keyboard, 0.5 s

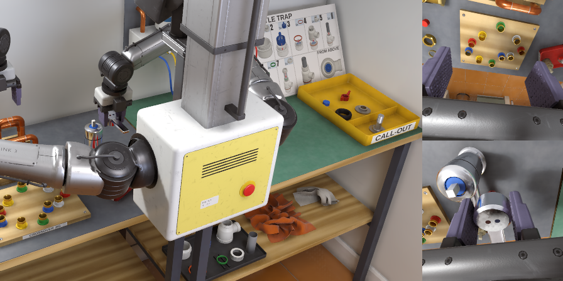R -181 1015 1581, -6 99 11, 83 -1 56, 41. L -455 894 1417, 0 100 0, 83 0 56, 94. Camera 1172, 6 56 83, 99 -11 0

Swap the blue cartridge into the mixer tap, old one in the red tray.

R> a46 r7 s2 k5 l4 x12
